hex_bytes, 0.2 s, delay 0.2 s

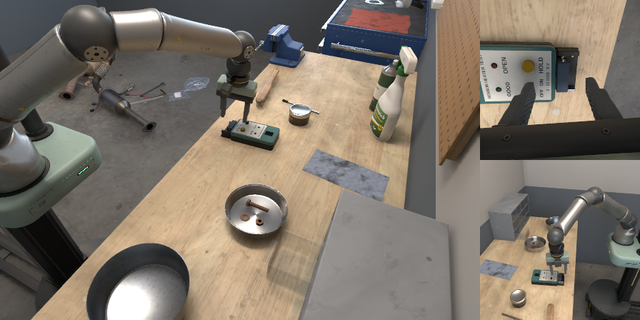R -17 534 783, -9 99 4, -96 -10 26, 60. Camera 1484, 0 68 73, 100 0 0

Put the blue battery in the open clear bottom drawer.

7FF81B7F87E87C84976E1
